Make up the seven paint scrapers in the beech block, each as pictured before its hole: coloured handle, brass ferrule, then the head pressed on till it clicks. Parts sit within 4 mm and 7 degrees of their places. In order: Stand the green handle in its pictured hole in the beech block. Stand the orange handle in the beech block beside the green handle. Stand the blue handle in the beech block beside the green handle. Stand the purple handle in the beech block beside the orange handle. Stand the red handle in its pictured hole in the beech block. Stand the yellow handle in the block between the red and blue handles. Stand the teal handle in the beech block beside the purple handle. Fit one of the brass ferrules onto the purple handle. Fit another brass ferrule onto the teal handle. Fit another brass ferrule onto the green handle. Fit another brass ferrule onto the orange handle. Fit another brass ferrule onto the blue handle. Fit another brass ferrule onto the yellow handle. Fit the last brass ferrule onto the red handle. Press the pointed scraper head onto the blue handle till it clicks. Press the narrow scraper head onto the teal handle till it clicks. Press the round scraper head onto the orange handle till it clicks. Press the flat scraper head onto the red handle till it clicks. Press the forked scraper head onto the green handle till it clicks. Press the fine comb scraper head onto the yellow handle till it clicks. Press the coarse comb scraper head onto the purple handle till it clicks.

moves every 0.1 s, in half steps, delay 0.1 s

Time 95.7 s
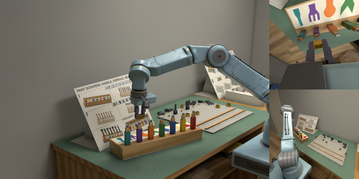C515 R503629612495600508585500552020e583566627

R500506500
hold
hold
hold
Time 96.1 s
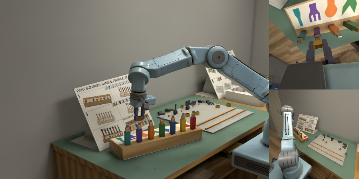C515 R503630612495600508585501552020e583566627

R500506500
R500514500
R500518500498502500500
R500518500
R500524500500500500500
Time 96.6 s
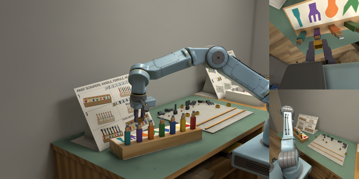C515 R503633612495600507586501551020e583567628

R500530500
R500528500
R500520502
R500512500
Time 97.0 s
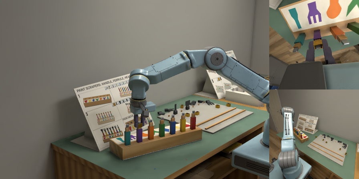C515 R503639612495600507586501552020e582569628

hold
R500502500
hold
hold
R500502500500500500510
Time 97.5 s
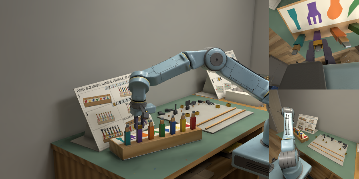C515 R503640612495600507586501552020e582569628

R500502500500500500509
hold
hold
R498494498
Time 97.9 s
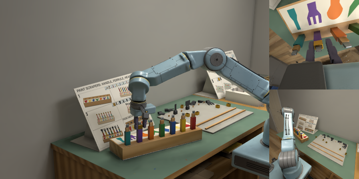C515 R503640612495600507586501552029e582569628

R498486496
R497468494
R497446494
R504434500
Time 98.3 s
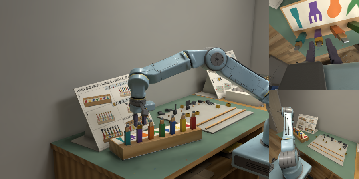C515 R502633611495600507586501552029e582568627

R509434511500498500500
R520458538501490494500e515474529
R533504573503476486500
R541536599504462480500
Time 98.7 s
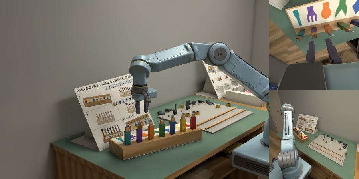C515 R507625620499600508581496559029e586562632

R546544606504454476500
R548544608501450472500
R549546610499448470500
R549546610497450470500
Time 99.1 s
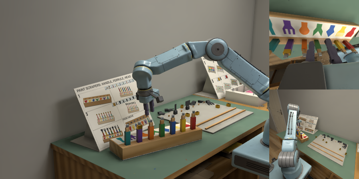C515 R517635643515598512551482584029e587561645

R551546610495450468500
R549544610493450467500
R548544608491450467500
R548544608489452469500
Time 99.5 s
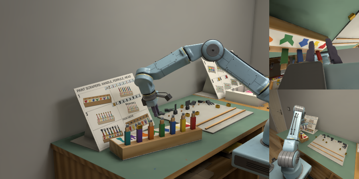C515 R528645667533593516511479597029e586565657

R551544612485452467500
R549544610483454467500
R544544604483460469500
R543540592488468475500e497536551
